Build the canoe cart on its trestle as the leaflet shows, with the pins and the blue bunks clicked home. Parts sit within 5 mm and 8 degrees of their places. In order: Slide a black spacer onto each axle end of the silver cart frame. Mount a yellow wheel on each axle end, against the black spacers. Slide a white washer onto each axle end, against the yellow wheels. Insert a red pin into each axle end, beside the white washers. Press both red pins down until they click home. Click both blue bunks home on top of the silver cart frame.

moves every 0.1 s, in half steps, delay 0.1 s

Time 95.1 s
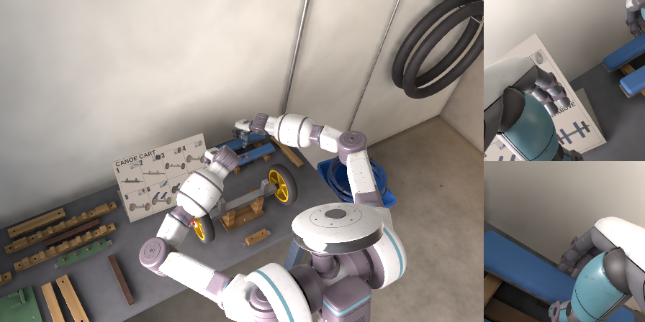C551 R529922624501600500448501585041t521528653i533589654m509589654e638835545 L498890549500600500552500415068t521486653i534397655m509398654e454870432

R508432489500488500500e528466502
R524416473500480500500e555456500
R537410457500472500500e575454497
R546410448498466500500e588460490
R548412444498462500500e589466486
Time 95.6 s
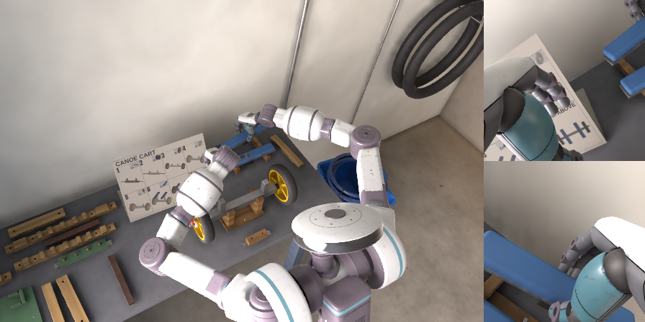C551 R534903618501600501434499576041t521528653i533589654m509589654e648826545 L498890549500600500552500415068t521486653i534397655m509398654e454870432

R550414445498460500500e585472484
R548420444498460500500e577474483
R548424446496460499500e569480482
R548426448496460499500e563484481
R548428450498462500500e559488480
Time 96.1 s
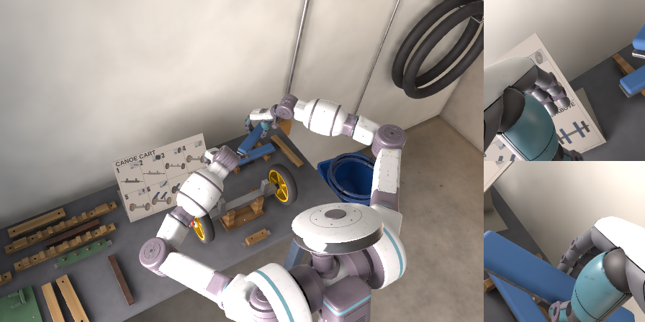C551 R546883604501600501413500548041t521528653i533589654m509589654e669819541 L498890549500600500552500415068t521486653i534397655m509398654e454870432

R548432450498462500500e549490483 L504502503
R548432448498460500500e543490484 L517508521
R548432450496460499500e543490482 L534516545
R550434451496460499500e539492483 L553526568
R551434453496460499500e537492483 L565530584
